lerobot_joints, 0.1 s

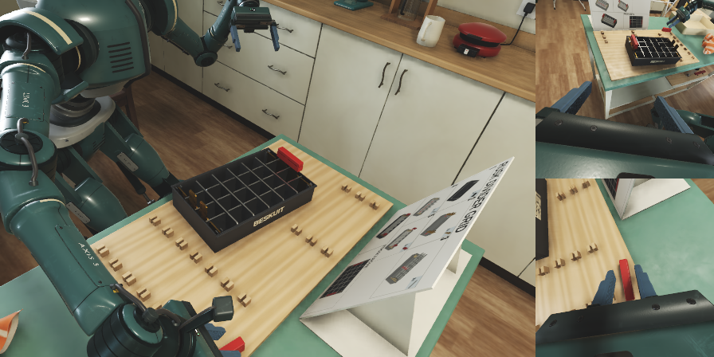R joints 85 59 -102 31 -36 76 -89, 559 -542 61, 40 50 -77, 77 -64 -1, 34. L joints 18 45 25 130 -84 97 -15, 377 256 228, 46 -69 -56, -83 -55 0, 110. Torso joints 293. Base. Camera 625 -815 633, -11 77 -63, 96 24 12
{"right_j1.pos": 85.3, "right_j2.pos": 58.9, "right_j3.pos": -102.3, "right_j4.pos": 30.5, "right_j5.pos": -36.2, "right_j6.pos": 75.9, "right_j7.pos": -88.5, "right_grip.pos": 31, "left_j1.pos": 17.8, "left_j2.pos": 44.8, "left_j3.pos": 24.5, "left_j4.pos": 130.2, "left_j5.pos": -83.7, "left_j6.pos": 96.9, "left_j7.pos": -14.6, "left_grip.pos": 100, "t1.pos": 293.4, "forward.pos": 0.0, "left.pos": 0.0, "turn_left.pos": 0.0}

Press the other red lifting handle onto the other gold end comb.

{"right_j1.pos": 82.4, "right_j2.pos": 58.2, "right_j3.pos": -101.4, "right_j4.pos": 29.4, "right_j5.pos": -35.2, "right_j6.pos": 74.6, "right_j7.pos": -90.5, "right_grip.pos": 26, "left_j1.pos": 17.8, "left_j2.pos": 44.8, "left_j3.pos": 24.6, "left_j4.pos": 130.2, "left_j5.pos": -83.7, "left_j6.pos": 96.9, "left_j7.pos": -14.6, "left_grip.pos": 100, "t1.pos": 293.4, "forward.pos": -0.1, "left.pos": 0.0, "turn_left.pos": 0.0}
